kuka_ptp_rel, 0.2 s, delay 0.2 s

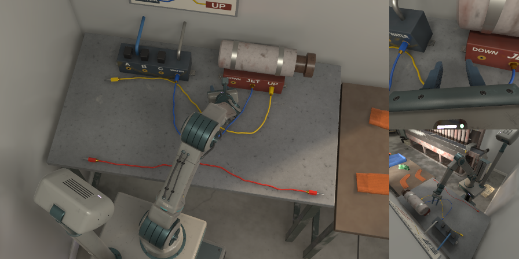R joints 12 37 3 110 109 30 40, 687 -1 973, 69 37 -62, 48 -88 0, 42. Torso joints 552. Base. Camera -250 -249 2743, 38 14 -91, 33 -94 -1

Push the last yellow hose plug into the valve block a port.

PTP_REL {A1 -3.10, A2 0.11, A3 1.49, A4 0.52, A5 1.01, A6 -0.55, A7 -1.72}
